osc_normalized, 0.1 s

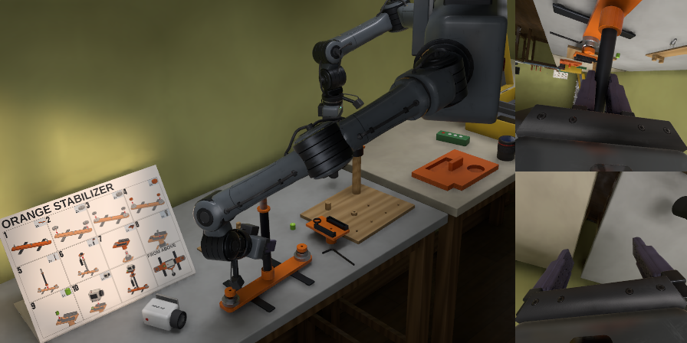R 395 -310 104, 0 0 -100, 0 100 0, 94. L 422 366 122, -22 -84 -50, 97 -25 0, 21. Base. Camera -32 1708 1049, 29 -84 -46, -95 -30 -6

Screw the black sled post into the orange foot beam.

[0.000, 0.000, 0.000, 0.000, 0.000, 0.000, -1.00, 0.000, 0.000, 0.003, 0.000, 0.000, 0.000, 0.99, 0.000, 0.000, 0.000]
